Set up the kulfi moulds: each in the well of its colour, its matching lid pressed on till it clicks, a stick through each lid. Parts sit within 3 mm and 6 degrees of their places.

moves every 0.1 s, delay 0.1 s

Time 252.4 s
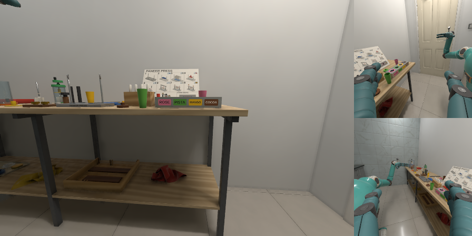C510 R561435278407507537537491593126t500425646i512574647m488574647e625505262 L409451310594507534533513407126t500575645i512426647m488426647e372513263 E501510

hold
R500499500 L500498500
R500495499e504495491 L500494500e500494499
R500489499e506489486 L500489499e500489498
R500484499e505484486 L500484499e500484498
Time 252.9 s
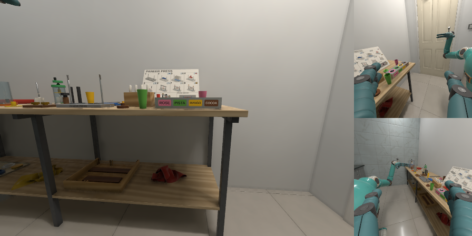C510 R561435278407507537537491593126t500425646i512574647m488574647e626506260 L409450309594507534533513407126t500575645i512426647m488426647e372514263 E501510

R500480500e505480488 L500480500e500480498
R500476500501500500500e505476489 L500476500501500500500e499476498
R500473499e506472489 L500473499e498474499
R500476499e504475492 L500475499e499476500
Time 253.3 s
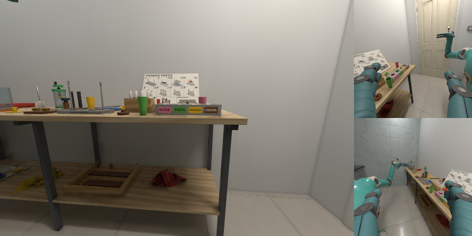C510 R561433277407507537536490593126t500425646i512574647m488574647e628505254 L409448309594507534533514407126t500575645i512426647m488426647e371513262 E501510

R500481500e501480494 L500480500e500480499
R500481500e501481494 L500482500e501481498
R500479500e501479494 L500480500e501479498
R500478499e501478494 L500478499e501477499
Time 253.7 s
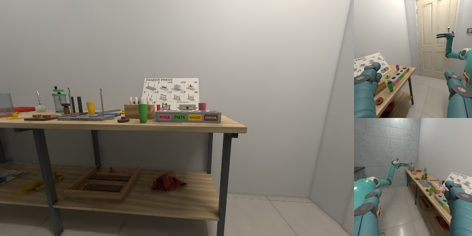C510 R561432276407507537536490593126t500425646i512574647m488574647e630503250 L409447307594507534533514407126t500575645i512426647m488426647e371512260 E501510

R501478499e501478494 L500477499e501477499
R501478499e501478494 L500477500e500477498
R500480500501500500500e500480495 L500479500501500500500e501478497
R499480500e500479494 L500479499e501478497
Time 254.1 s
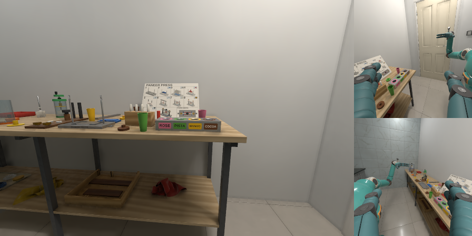C510 R561432274407507537536490593126t500425646i512574647m488574647e630503247 L409447306594507534533514407126t500575645i512426647m488426647e371511259 E501510

R500480499e499480494 L500480499e502479497
R500480498e499480493 L500480499e502478496
R500480499e499479492 L500480499e502477496
R500480499e499479492 L499479499e502477496
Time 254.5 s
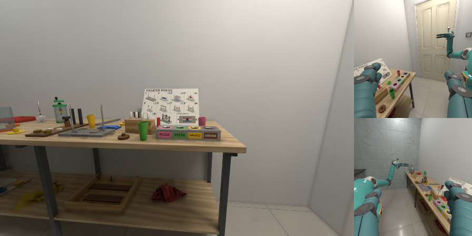C510 R561434272407506537536490593126t500425646i512574647m488574647e630504243 L409448304594506534533515407126t500575645i512426647m488426647e372512256 E501510

R500480499e498480492 L500480500e503477495
R501480500501501500500e498480490 L500480500e503477493
R501481501e498479488 L500480500e503476492
R500483501499500500500e498480487 L500483501e503477491
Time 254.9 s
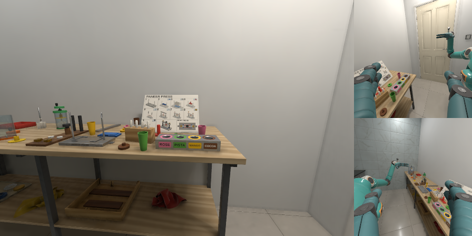C510 R561437271407506537537489592126t500425646i512574647m488574647e629507237 L409451303594506534533515407126t500575645i512426647m488426647e373513252 E501510

R500486502e497482486 L500487502e504479489
R500492504e497487486 L500493503499500500500e504483489
R500497505498501500500e499492490 L500498504498500500500e501489491
R500502505e501497495 L500504504
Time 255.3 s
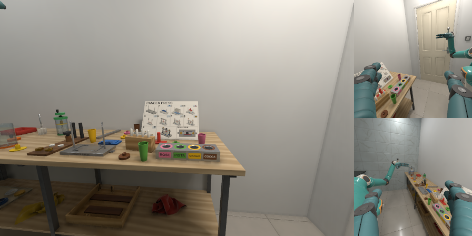C510 R561443271407506537536490593126t500425646i512574647m488574647e628511231 L409458303594506534533514407126t500575645i512426647m488426647e375516247 E501510

hold
R500498499 L500498500500499501500
hold
hold
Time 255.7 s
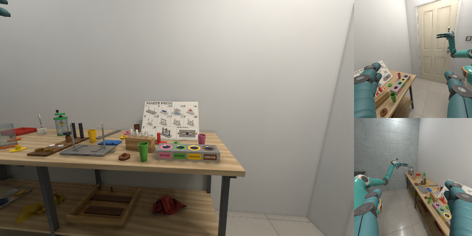C510 R561444273408507538537491593126t500425646i512574647m488574647e628511230 L409459304594508534533513407126t500575645i512426647m488426647e375515246 E501510

E501505
E505525
R500499499 E510552
E514572
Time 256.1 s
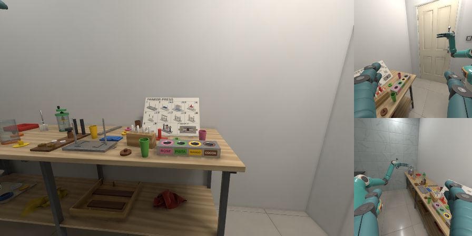C513 R561442271408507539538491592126t500425646i512574647m488574647e628509228 L410458305594508534532513406126t500575645i512426647m488426647e375514247 E502513

E514572
E510551
hold
hold
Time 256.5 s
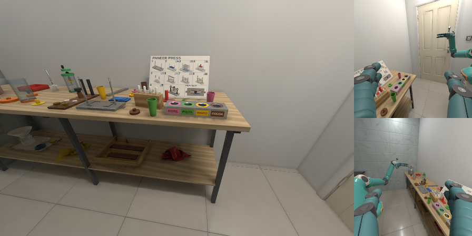C529 R564435267410507544543491590126t500425646i512574647m488574647e628503220 L414451309596508528527513405126t500575645i512426647m488426647e376507253 E505529

hold
hold
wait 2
R500507502497502498500t500503500i500497500m500497500 L500505499498498501500t500497500i500504500m500504500
R500517505494504496500t500512500i500489500m500489500 L500511499495494504500t500488500i500512500m500512500
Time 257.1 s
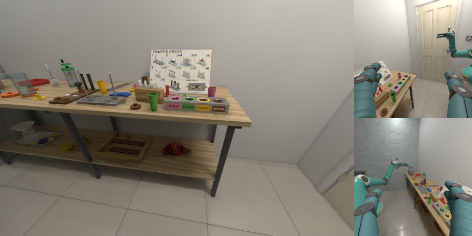C530 R564435267411507544544492590126t500425646i512574647m488574647e628502220 L414450309596508528527513405126t500575645i512426647m488426647e376506254 E505530

R501527508492506493500i500488500m500488500 L501517499492491506500t500488500i500512500m500512500
R501533511490508492500t500510499i500489499m500489499 L502521499490489508500t500490500i500511500m500511500
R501536512489509491500t500507499i500490499m500490499 L502523500489488508500t500493500i500511500m500511500
R501537512489509491500t500506500i500489500m500489500 L502523500489488508500t500494500i500511500m500511500
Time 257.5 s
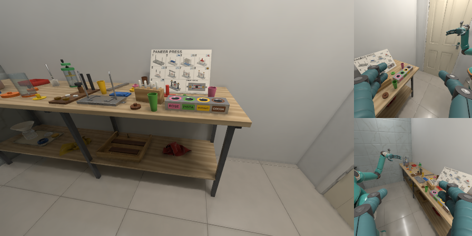C530 R564448272417523551552499585104t500438646i512560647m488560647e629502214 L415459309589522540540504408105t500562646i512440647m488440647e373508248 E505530

R500538513488509491500t500506500i500488500m500488500 L502524500489488509500t500494500i500511500m500511500
R501537513488509491500t500506500i500488500m500488500 L502524500489488509500t500494500i500511500m500511500
R501537513488510490500t500507500i500495500m500495500 L502524500489488509500t500493500i500504500m500504500
R500537513489510490500t500508500i500495500m500495500 L502524500489488509500t500492500i500504500m500504500
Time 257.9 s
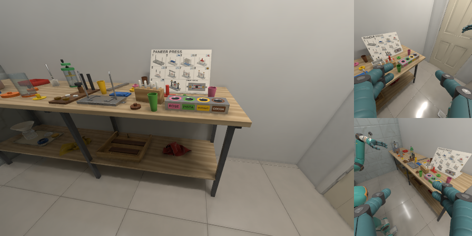C530 R565465278429543556564505577083t500446645i512546646m488546646e631500207 L415470309577541550556495418084t500555646i512453647m488453647e368508240 E505530

R500537513489509491500t500509500 L502524500489488508500t500491500i500503500m500503500
R501537513488509491500t500500501i500496500m500496500e504485498 L502524501489488508500t500500499
R501538513488509491500t500509500i500490499m500490499 L502524501489488509500t500492499i500511499m500511499e494491494
R500537513489509491500t500503500i500500501m500500501 L502524501489488509500t500498500i500501500m500501500
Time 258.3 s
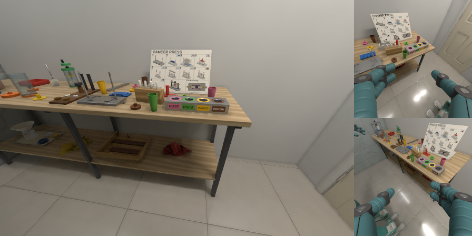C530 R565483284445562556575508565073t500452646i512542647m488542647e633494204 L416482309560559554571491431074t500548646i512457647m488457647e365506234 E505530

R499538514489509491500t500500499i500501500m500501500 L503525501489488509500t500499500i500501500m500501500
R500536514489509491500t500499499i500505500m500505500 L502523500490488509500t500499500i500496500m500496500
R501538513488510491500 L502524501489487508500t500499500
R501538513489510491500 L503524502489487508500t500499500
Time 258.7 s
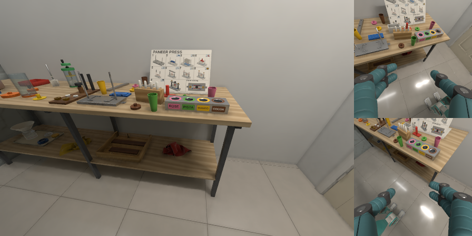C530 R566500290462578550585508552070t500455645i512542647m488542647e635484208 L416493310541575553584492447069t500545645i512459647m488459647e362500233 E505530

R500537514489509491500t500501500 L503524502489488509500
R500537514488509491500 L502524502489488508500
R500536513489508492500 L502523502490489507500e503489514
R499532511491507493500 L503520501491490507500e505493516
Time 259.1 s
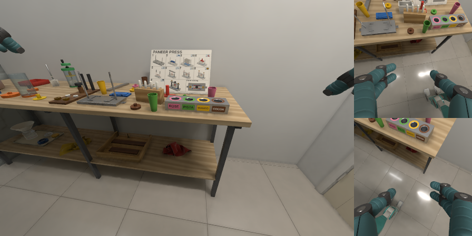C530 R567516296480590539592504539070t500456645i512543646m488543646e632484222 L417504310521587545594495465070t500544646i512457647m488457647e361492236 E505530

R500522507494506494500 L502514500494493505500
R500512504496503496500 L501508500496496503500
R499506502 L500504500
hold
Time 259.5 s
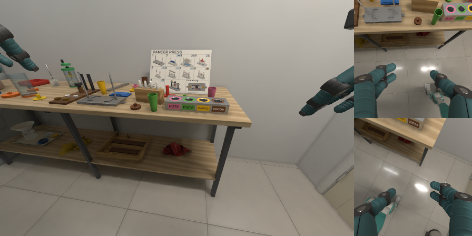C530 R567525299489594532595500532070t500456645i512543646m488543646e627489231 L417510310511592538597500474070t500544646i512457647m488457647e363490241 E505530

hold
hold
R501500499500501500500 B502501500
B509505500
R500500501 B518510499
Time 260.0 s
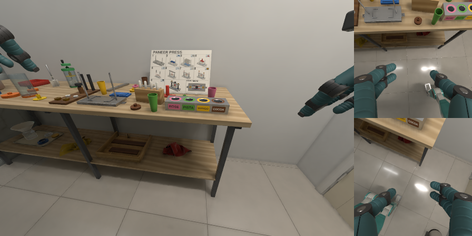C530 R567526299490594533595500531070t500456645i512543646m488543646e627490231 L417510310511592539597500474070t500544646i512457647m488457647e363490242 E505530

B528514498
B537518498
B544523498
B549526497
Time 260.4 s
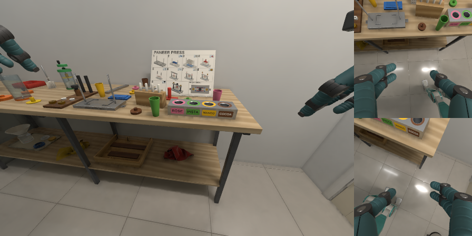C530 R567526299490594533595500531070t500456645i512543646m488543646e628490229 L417510310511592539597500474070t500544646i512457647m488457647e364490239 E505530

B553528497
B557529497
B558530497
B558530497
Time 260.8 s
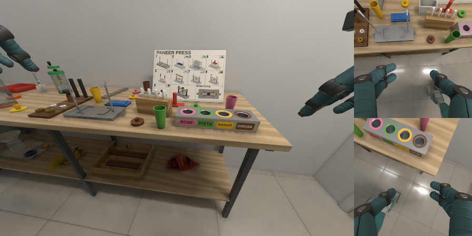C530 R567525299490594533595500531070t500456645i512543646m488543646e628490228 L417510310511592538597499474070t500544646i512457647m488457647e364490238 E505530

B556529497
B552527497
B547525497
B541521498
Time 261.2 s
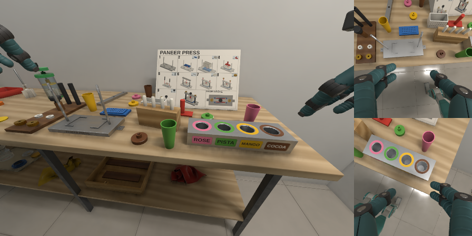C530 R567526299490594532595500531070t500456645i512543646m488543646e628489228 L417510310511592538597499474070t500544646i512457647m488457647e364490238 E505530

B534517498
B525513499
B516509499
hold
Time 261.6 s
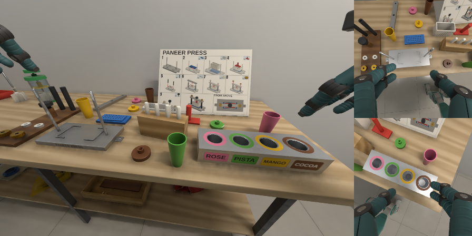C530 R567526299490594532595500531070t500456645i512543646m488543646e628489230 L417510310511592538597499474070t500544646i512457647m488457647e363490240 E505530

hold
hold
hold
hold
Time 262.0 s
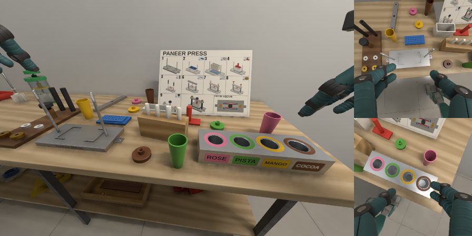C530 R567525299490594533595500531070t500456645i512543646m488543646e627490232 L417510310511592539597500474070t500544646i512457647m488457647e363490242 E505530

R499500501
hold
hold
hold
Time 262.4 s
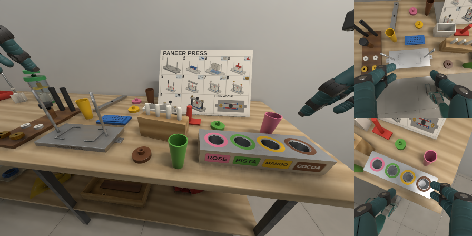C530 R567525299490594532595500531070t500456645i512543646m488543646e627490231 L417510310511592538597499474070t500544646i512457647m488457647e363490242 E505530

hold
R487503500500496500500 L496501512500497500500
R472505500500492500500 L491501525500493500500
R460508501500488500500 L488502536499490500500
R452509501500485500500 L486503543499488500500
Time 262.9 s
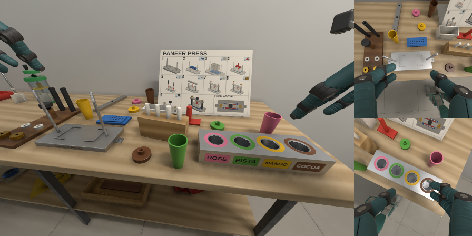C530 R561527299488594532593500537070t500456645i512543646m488543646e625492235 L415511316509592539598500479070t500544646i512457647m488457647e364490245 E505530

R448510500499484500500 L485507545500487500500
R447510500499485500500 L485512544500488500500e518507524
R447510500500485500500 L485518543500488500500
R448510501500484500500 L486523542500488500500
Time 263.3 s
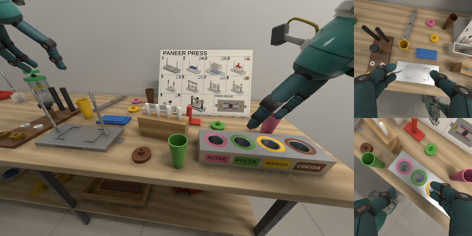C530 R539531299482594527582500557070t500456645i512543646m488543646e613499249 L409514335502592538600499497070t500544646i512457647m488457647e371491255 E505530

R448510501500484500500 L487527539500489500500
R448510500500484501500 L487530537500489500500
R449510500500485501500 L488532534501490501500
R453509500500486500500 L490534529501491501500
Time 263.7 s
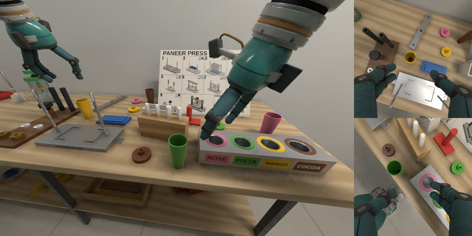C530 R515536299476595521566500575070t500456645i512543646m488543646e596503261 L403525352495593536599499514070t500544646i512457647m488457647e380494265 E505530

R465507500500489500500 L493530520
R477504500500493500500 L497523511500498500500
R489502500 L499513504
R497501500500499501500 L500504501501500500500
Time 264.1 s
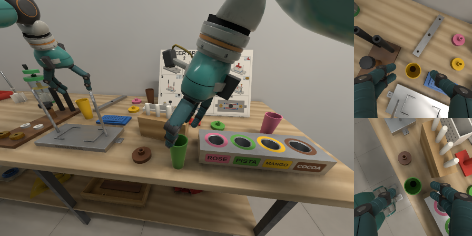C530 R499539299473595517552500585070t500456645i512543646m488543646e584505267 L400538361492593536597500523070t500544646i512457647m488457647e387497269 E505530

L500501499
R501500500
R500502500t500505500i500496500m500496500 L500501500t500496500i500504500m500504500
R501511500t500512500i500488500m500488500 L500509500t500488500i500512500m500512500
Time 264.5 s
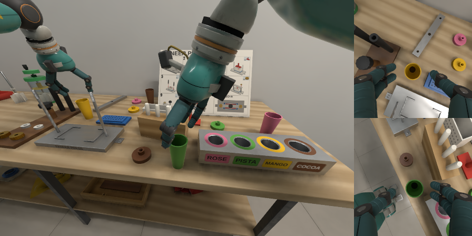C530 R498539299472595516551500586070t500456645i512543646m488543646e583505267 L400539362491593536597500523070t500544646i512457647m488457647e386497269 E505530

R501522501t500512500i500488500m500488500e502507496 L500518500t500488500i500512500m500512500e503511498
R501525501t500512500i500488500m500488500 L501523500t500488500i500512500m500512500
R501522501t500510500i500489500m500489500 L501524500t500495500i500503500m500503500
R500512501t500505500i500496500m500496500 L501521500t500494499i500505499m500505499
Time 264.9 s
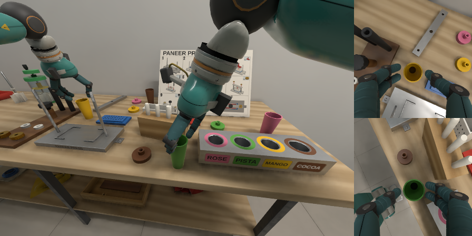C530 R499547300472595516551500586047t500468645i512532646m488532646e584508266 L400546362492593536597500523047t500532646i512469647m488469647e387501268 E505530

R500504500t500500501i500500501m500498500 L501516500t500487497i500510498m500510498
Rt500503499i500497499m500498499 L500509500t500481494i500515496m500515496
Rt500511497i500491498m500492498 Lt500482494i500515496m500514496
Rt500519494i500485496m500486497 L500503499t500482494i500515496m500515496
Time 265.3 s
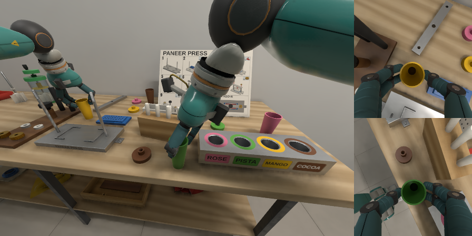C530 R499550300472595517551500586039t500472646i512528647m488527646e584510265 L400552362492593537597500523035t500526645i512473646m488474646e388504268 E505530

Rt500519493i500485496m500485496 Lm500514497
Rt500519494i500484496m500485496
hold
L500502500
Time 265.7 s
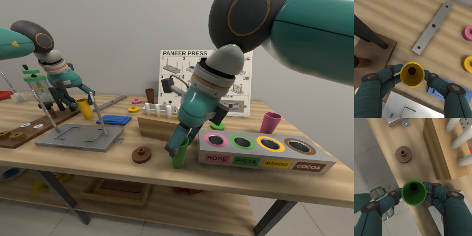C530 R499550300472595516551500586033t500475645i512526646m488525646e584510265 L400552362491593537597500523034t500525644i512474646m488475646e388504268 E505530

R500497500t500517494 L500499500
R500492501 L500495500
R500481501t500516494i500486496m500487496 L500483500
R503470501t500516495 L502469499
R511463502500503500500 L506461497
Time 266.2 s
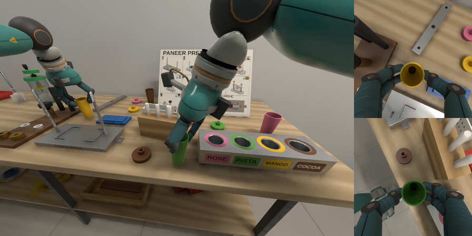C530 R499546300472595516551500586033t500475645i512526646m488525646e584508266 L400549362492593536597500523034t500525644i512474646m488475646e388502268 E505530

R521463503499505499500 L510459495
R533467506500509499500t500515495i500487497m500488497 L519460491500504500500e498489503
R543475508500512500500 L528464487500508500500e499493502
R550486508499513500500 L537473482499512500500e500496501
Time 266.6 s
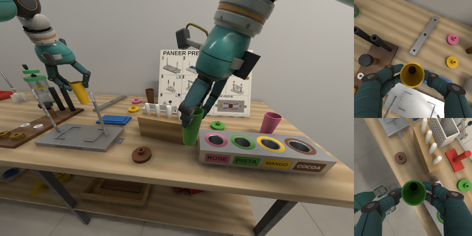C530 R508530302474595519558499581033t500475645i512526646m488525646e590500267 L405532359492592537598500521034t500525644i512474646m488475646e386496269 E505530

R552497509500513500500 L543479479500514500500
R550508509500513500500 L546486478500514500500
R547516508500512500500 L547491478499514500500
R537515506500510499500 L548491476499514500500
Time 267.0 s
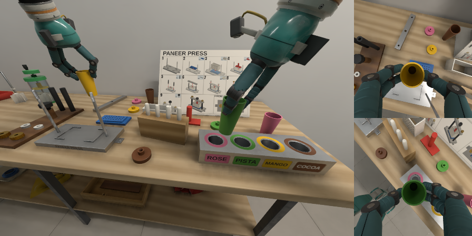C530 R530528306478595523573500568033t500475645i512526647m488525646e605498257 L423522350499592538600500501034t500525644i512474646m488475646e386495270 E505530

R526511504500507499500 L546490474500514500500e509504506
R513506502 L543490472500515500500e506499505
L542491469499516500500e502492505
L537489465500514500500e498486503
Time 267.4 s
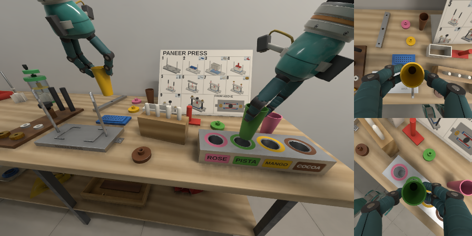C530 R542533307481595525580500560033t500475645i512526647m488525646e612499250 L444518339507593537598501479034t500525644i512474646m488475646e389495272 E505530

L532491460499512500500e496487501
Rt500514496 L526490456499512499500e492484498
L519492455499512499500e489484496
L512494463500510500500
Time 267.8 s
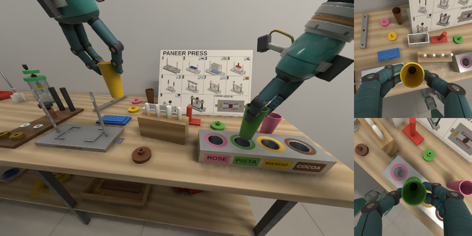C530 R542533308481595526580500560033t500475645i512526647m488525646e612499250 L458513321515593535592501460034t500525644i512474646m488475646e387489273 E505530

Ri500488497 L508496474499507500500
L504497487
hold
L500500500
